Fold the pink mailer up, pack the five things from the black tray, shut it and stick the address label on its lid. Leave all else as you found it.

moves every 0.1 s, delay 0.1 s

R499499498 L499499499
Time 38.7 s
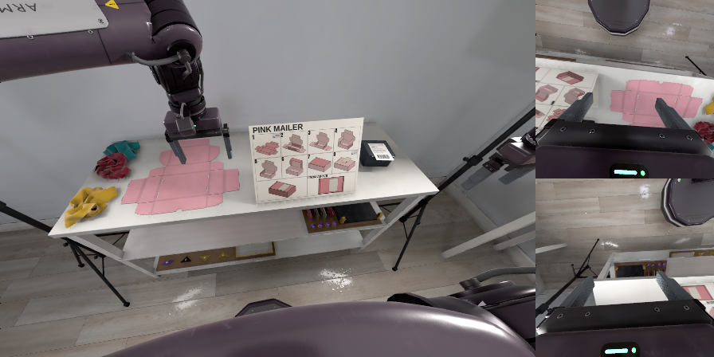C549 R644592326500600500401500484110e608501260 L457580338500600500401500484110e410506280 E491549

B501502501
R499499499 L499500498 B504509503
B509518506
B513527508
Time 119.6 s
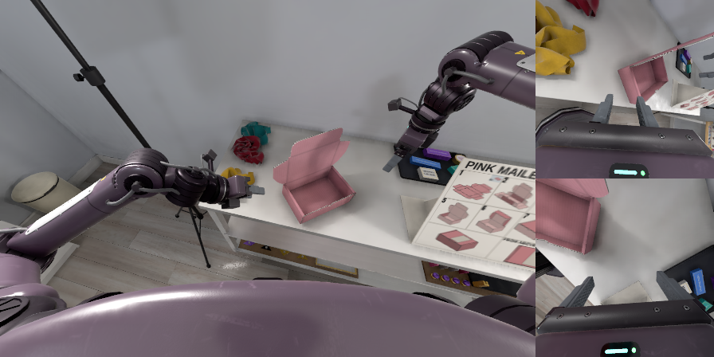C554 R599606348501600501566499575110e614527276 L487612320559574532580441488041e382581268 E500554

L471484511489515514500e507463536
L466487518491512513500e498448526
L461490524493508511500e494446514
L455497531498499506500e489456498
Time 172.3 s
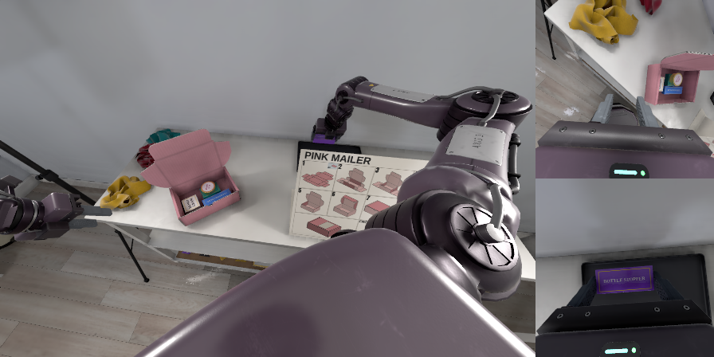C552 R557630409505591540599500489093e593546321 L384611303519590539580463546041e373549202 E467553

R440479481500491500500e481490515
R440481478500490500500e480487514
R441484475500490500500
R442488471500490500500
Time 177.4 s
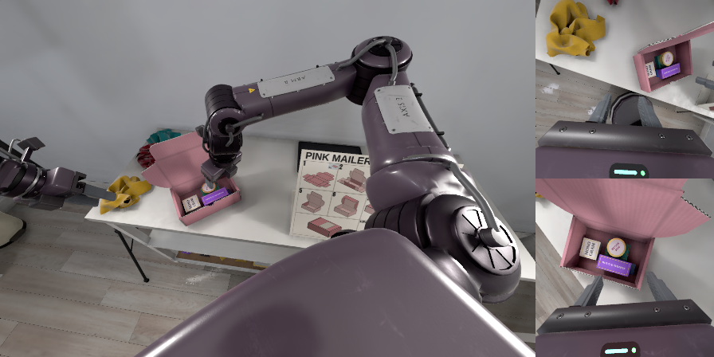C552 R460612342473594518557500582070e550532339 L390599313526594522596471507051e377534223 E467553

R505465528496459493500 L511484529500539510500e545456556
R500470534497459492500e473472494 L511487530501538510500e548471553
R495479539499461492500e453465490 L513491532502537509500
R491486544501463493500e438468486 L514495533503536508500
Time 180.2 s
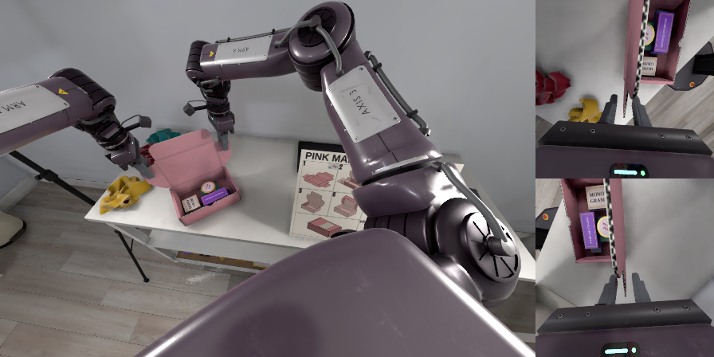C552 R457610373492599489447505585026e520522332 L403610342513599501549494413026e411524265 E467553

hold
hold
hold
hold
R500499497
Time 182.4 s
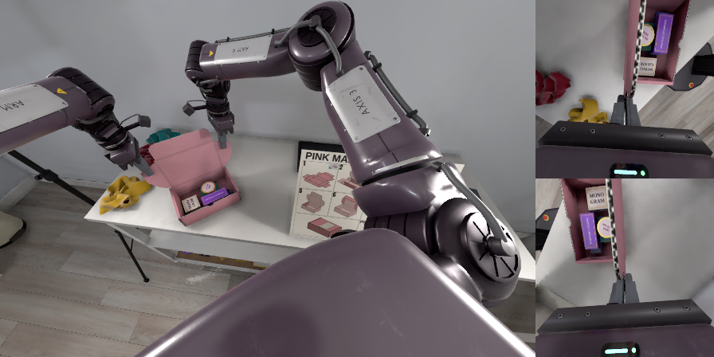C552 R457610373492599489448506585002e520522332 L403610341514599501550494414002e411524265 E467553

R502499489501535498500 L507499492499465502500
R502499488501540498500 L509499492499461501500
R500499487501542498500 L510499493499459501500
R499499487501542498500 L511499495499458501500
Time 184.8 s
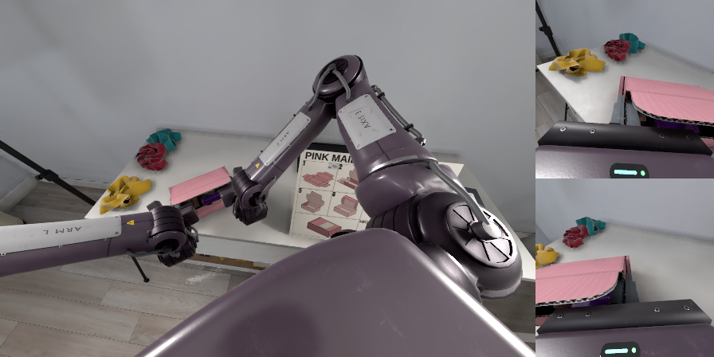C552 R462626348455544578587503549002e535541340 L421627324455544578585497552002e394543257 E467553

R499496499496500497500 L500495501496500498500
R498493501492500495500e515499501 L499492502492500496500
R498490502488500493500e516495500 L499489503489500494500
R497489503487500492500 L498487504487500493500
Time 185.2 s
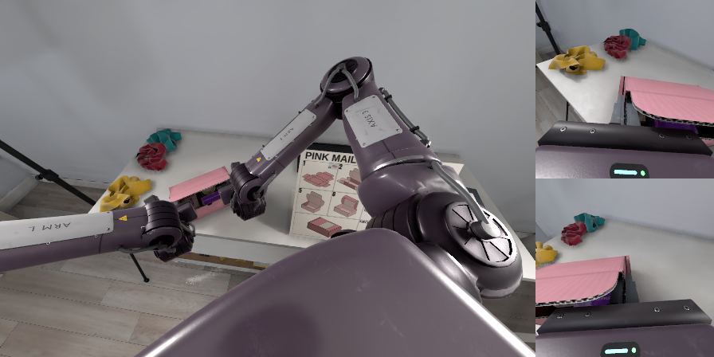C552 R462625349457551575588503548002e540541341 L421625325457551574586497552002e393538255 E467553

R497489504487500492500 L498487505487500493500
R497490504489500493500 L498489504489500494500
R498493502492500495500 L499492503492500495500
R499496501495500498500 L500495501
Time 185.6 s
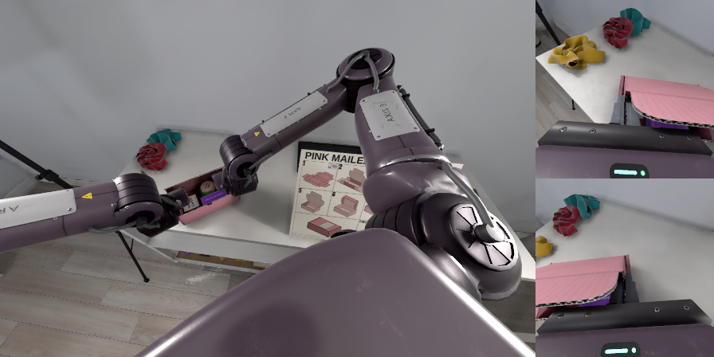C552 R461620351464569563588502548002e545537340 L419620327463569562585498552002e390531250 E467553

L501497500
hold
hold
R500499498500500499528 L501498499501500500536
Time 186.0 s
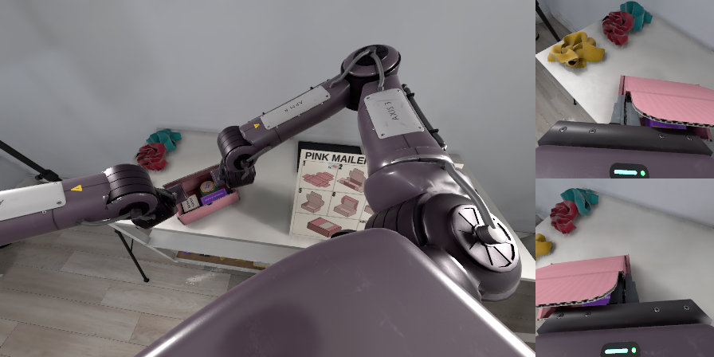C552 R461619351465572560588503548002e546536340 L419619327465572560585498552002e390530249 E467553

hold
R500498498 L501498498
R501496496 L502496497
R505487489 L505487489
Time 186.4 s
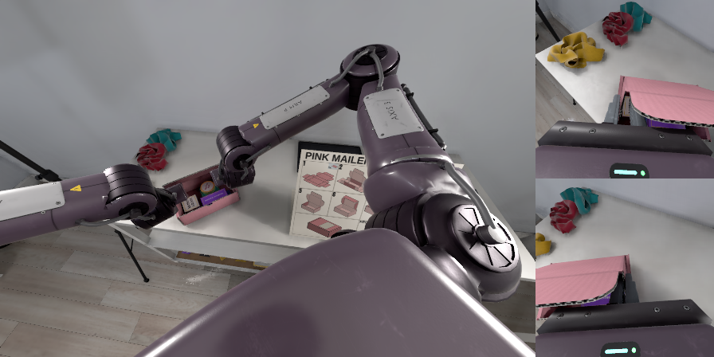C552 R461619351466572560588502548008e545536340 L420619327465572560585498552023e390530249 E467553

R511479485499500501500e508486497 L508478482500499499500
R519478494491498503500e542488493 L506477481499497490500
R524482507481497505500e575500486 L501481483499495480500
R523489522473495508500e580515479 L495484488499492472500
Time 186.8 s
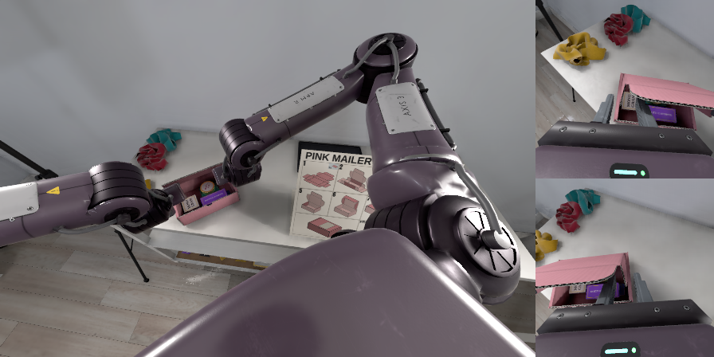C552 R467611348463577552587509549030e563532337 L422610320471576559583489555038e385526239 E467553

R520497533468493509500e563518478 L491487491498491465500
R509509541470492507500 L488487493498491462500
R496520545476491503500 L487487493498491461500
R485527540480492500500 L489488495498491463500
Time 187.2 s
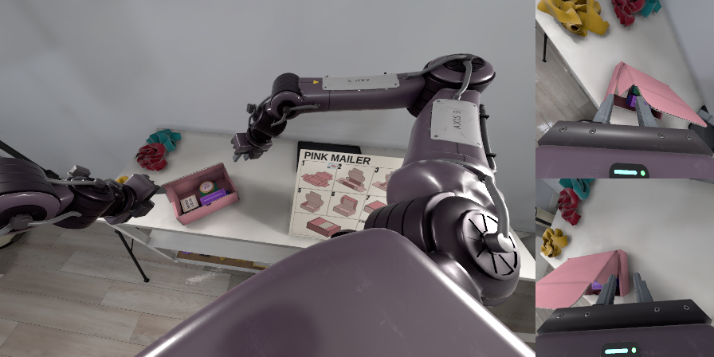C552 R473611361452586516581536547030e577537332 L418605317500583555564457564038e375531219 E467553

R479528531483493498500 L494489497499491466500
R477528523485493497500 L498489499499492469500e497514478
R473528516487494497500e427507511 L501490500499492469500e499512484
R468529511488494497500e419508504 L503492501499492469500
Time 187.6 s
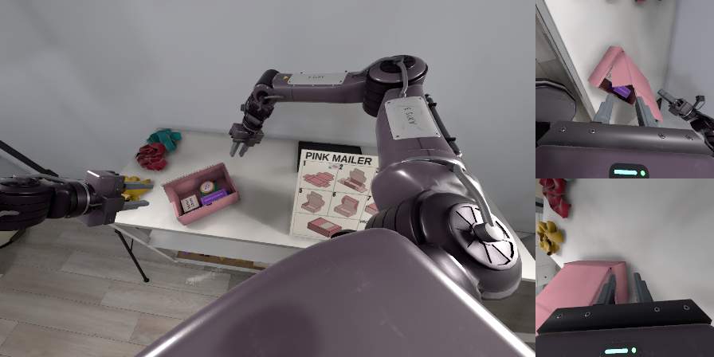C552 R465624375454588486576547545030e555540339 L416600316535575556525435572038e374539204 E467553

R461525499490494496500e419514495 L503491502499492467500
R454520485491494496500 L503489503499491464500
R451516473491495497500 L503490502499491466500
R452513467492495497500 L502491502499493472500
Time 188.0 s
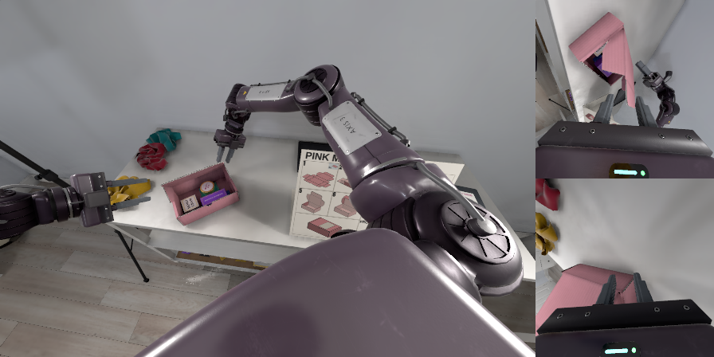C552 R448635375461586466575551543030e522546337 L417596317560551561481435573038e374546197 E467553

R461510469494496498500 L502493502500496482500
R470507475495497499500
R484503486
hold
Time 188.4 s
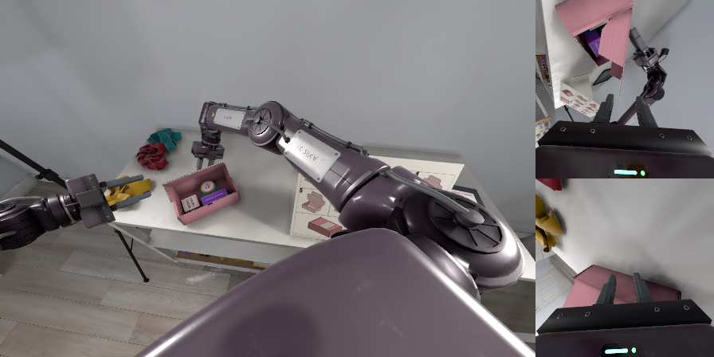C552 R430640364467583455574552543030e501558327 L418594318568533565458444572038e375551196 E467553

R503499499500500500500
hold
hold
hold
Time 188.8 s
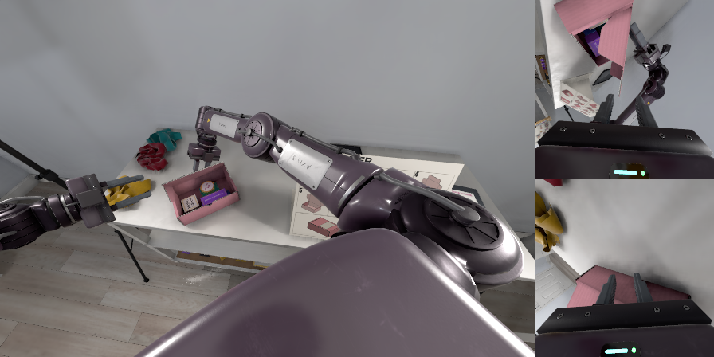C552 R428641362468583454574552543030e499560325 L418594318568534565459444572038e374551195 E467553

hold
L502499500
R505498497 L503499501
L503499501
hold
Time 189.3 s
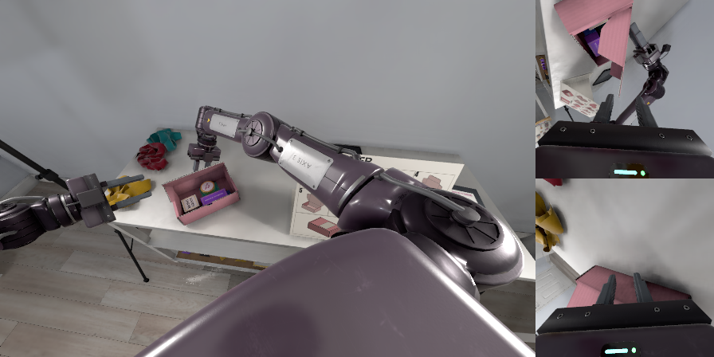C552 R428641362468583454574553543030e499560325 L418594319568534565459444572038e374551196 E467553

hold
L512507506503501502500
L522515512505501503500
L525515516504501502500
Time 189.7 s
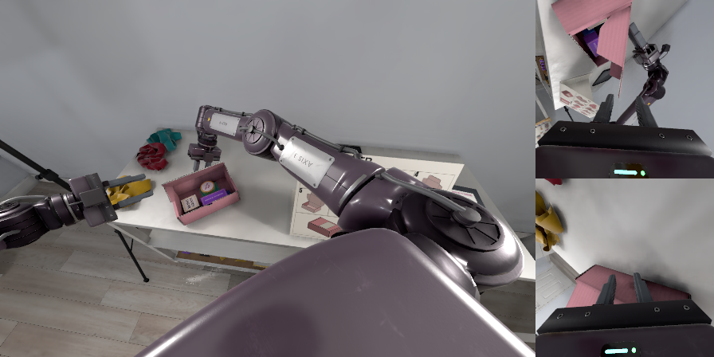C552 R429641362468583454574552543030e499559326 L420595320568533566460442571038e374552197 E467553

L521510516
L513504510
hold
L501499499
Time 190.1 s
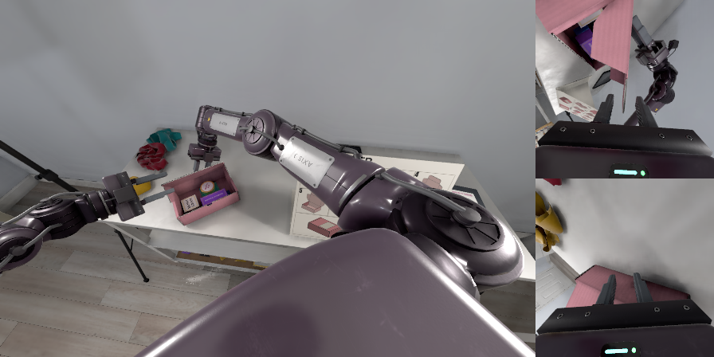C552 R429641362468583454574553543030e499559325 L428600326568532566462439569038e374555205 E467553

hold
L501499500500500500462
hold
hold
